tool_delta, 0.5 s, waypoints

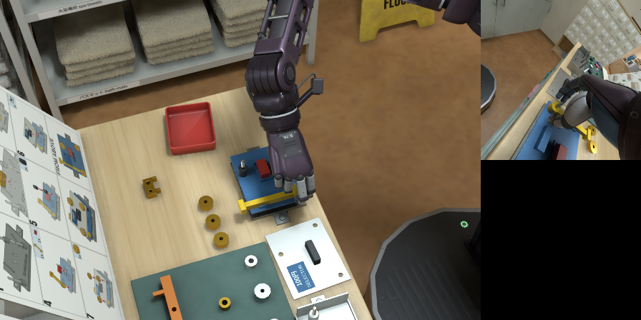R 64 1022 682, 0 100 -1, 31 -1 -95, 32, tips 13 17 105, 20 62 105, 5 62 105, -9 34 55, -18 33 50. Base. Camera 1923, -2 81 58, 100 3 0

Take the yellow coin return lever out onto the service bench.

R500500513500500500493t500506500i500496500m500495500r500500500l500500499 B500500500
